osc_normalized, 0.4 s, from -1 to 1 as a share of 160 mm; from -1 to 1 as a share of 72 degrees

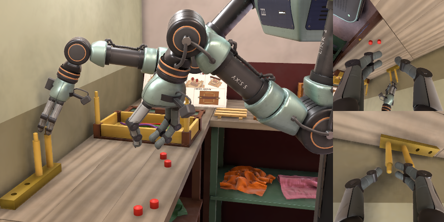R 703 -172 949, 42 -1 -91, 3 100 0, 28, tips 0 -23 146, 12 22 147, -12 22 147. L 425 164 1017, 30 -26 -92, 84 53 12, 28, tips 0 23 145, 12 -22 147, -12 -22 146. Base. Camera 436 926 1278, -6 -96 -26, -100 7 0

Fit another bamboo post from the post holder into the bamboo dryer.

[0.001, 0.004, -0.156, 0.000, 0.000, 0.000, 0.56, 0.000, 0.000, 0.000, 0.000, 0.000, 0.000, 0.000, 0.000, 0.000, 0.000, 0.000, 0.000, 0.000, 0.000, 0.000, 0.56, 0.000, 0.000, 0.000, 0.000, 0.000, 0.000, 0.000, 0.000, 0.000, 0.000, 0.000, 0.000]
